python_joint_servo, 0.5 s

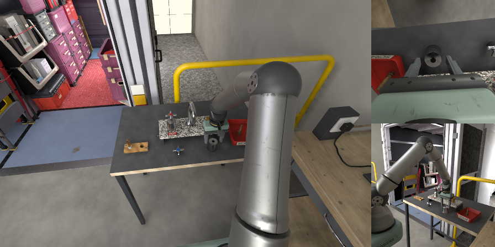R joints 21 40 16 101 -16 41 4, 561 -84 62, 0 0 -100, 1 100 0, 66. Torso joints 540. Base. Head -8 44. Camera 14 138 735, 71 -11 -70, -15 -99 0
arm.servo_j([0.365, 0.706, 0.276, 1.767, -0.282, 0.707, 0.077])
arm.gripper.move(0.066)
torso.move(0.540)
base.move(0.000, 0.000, 0.000)
head.move(-0.147, 0.770)

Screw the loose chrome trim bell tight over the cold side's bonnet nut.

arm.servo_j([0.357, 0.732, 0.265, 1.768, -0.289, 0.679, 0.084])
